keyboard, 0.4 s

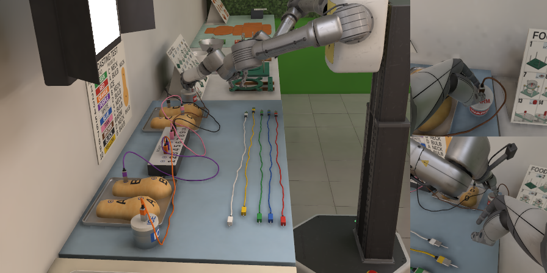R 112 693 2106, -5 91 -42, -99 0 12, 12, tips 15 30 134, 16 71 135, 7 47 80, -11 43 71. L -111 707 2161, -12 79 60, 97 -1 22, 3, tips 16 -38 134, 18 -65 136, 7 -48 67, -11 -46 60. Base. Camera 801, -2 41 91, 100 5 0

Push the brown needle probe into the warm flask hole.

R> f1 s2 i1 L> d2 r14 s6 z7 thumb -1 7 0 index -1 -7 -1 middle 0 1 2 ring 0 1 2
